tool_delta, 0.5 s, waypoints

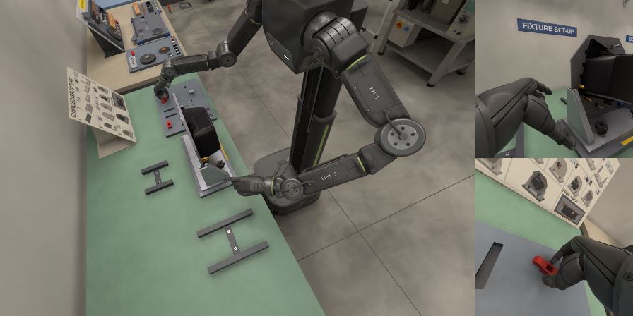R -502 789 994, 0 100 0, -100 0 5, 14, tips 13 21 105, 13 58 106, 6 36 62, -8 34 56, -18 33 50. L -72 668 380, -55 62 56, 83 45 32, 61, tips 13 11 103, 13 -89 104, 6 -37 63, -8 -34 55, -18 -33 50. Base. Camera 1701, -9 82 57, 99 11 0

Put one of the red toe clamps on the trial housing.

R500499504500500500486t500507500i501489499m500500500r500500499l500500500 L500500500t500499500i500500500m500500500r500500500l500500500 B500500500
